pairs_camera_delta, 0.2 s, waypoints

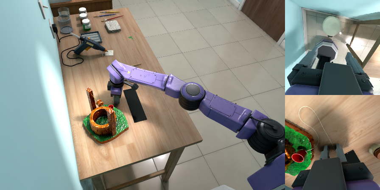R -129 20 1081, -9 61 79, 9 -78 62, 26. L 85 421 552, -5 62 79, -33 -75 57, 94. Camera 881, 5 -62 -79

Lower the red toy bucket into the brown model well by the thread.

R: position x=+0 y=+1 z=+1 rotation rx=-0.1 ry=+0.0 rz=+0.0 grip=-26 | L: position x=+0 y=+0 z=+0
